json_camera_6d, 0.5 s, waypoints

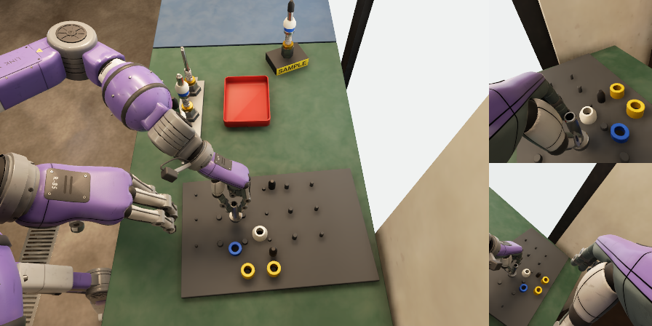R -158 70 460, 4 51 86, 98 -18 6, 96, tips 15 -12 123, 21 106 124, 4 106 125, -13 107 122. L -23 98 784, 6 77 63, -100 4 5, 2, tips 15 -35 124, 16 -61 125, 6 -44 67, -10 -42 59. Base. Camera 806, -4 -51 -86
{"right": {"position": [-0.158, 0.070, 0.460], "rotation": [-0.184, -0.843, 0.506, 0.982, -0.179, 0.059], "gripper": 0.096, "thumb": [0.015, -0.012, 0.123], "index": [0.021, 0.106, 0.124], "middle": [0.004, 0.106, 0.125], "ring": [-0.013, 0.107, 0.122]}, "left": {"position": [-0.023, 0.098, 0.784], "rotation": [-0.019, 0.636, -0.772, -0.998, 0.037, 0.054], "gripper": 0.002, "thumb": [0.015, -0.035, 0.124], "index": [0.016, -0.061, 0.125], "middle": [0.006, -0.044, 0.067], "ring": [-0.010, -0.042, 0.059]}, "base": [0.000, 0.000, 0.000]}

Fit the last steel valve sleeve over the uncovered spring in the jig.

{"right": {"position": [-0.159, 0.069, 0.460], "rotation": [-0.184, -0.843, 0.506, 0.982, -0.179, 0.059], "gripper": 0.096, "thumb": [0.015, -0.012, 0.123], "index": [0.021, 0.106, 0.124], "middle": [0.004, 0.106, 0.125], "ring": [-0.013, 0.107, 0.122]}, "left": {"position": [-0.058, -0.025, 0.788], "rotation": [-0.019, 0.635, -0.773, -0.998, 0.037, 0.054], "gripper": 0.000, "thumb": [0.016, -0.048, 0.120], "index": [0.018, -0.048, 0.121], "middle": [0.006, -0.044, 0.064], "ring": [-0.010, -0.042, 0.057]}, "base": [0.000, 0.000, 0.000]}
